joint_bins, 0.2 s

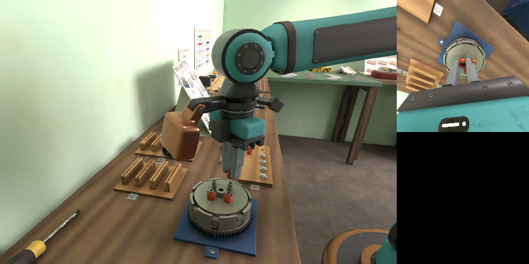R joints -31 5 93 0 82 -21, 612 334 113, 0 0 -100, -79 61 0, 16. Camera 532 744 371, 32 -86 -39, -93 -36 1

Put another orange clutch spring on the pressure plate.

128 128 128 128 128 128 0
